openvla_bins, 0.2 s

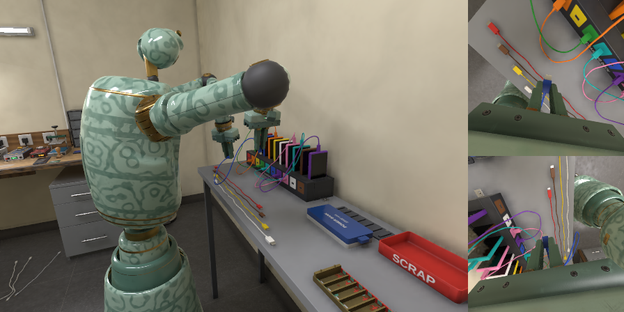R 88 -36 885, -4 89 46, -92 15 -37, 11. L -21 -4 1119, 16 90 42, 81 12 -57, 15. Base. Camera 406, -4 -96 -26

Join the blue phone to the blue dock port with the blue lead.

137 117 132 154 125 139 0 138 134 106 131 155 135 0 128 128 128
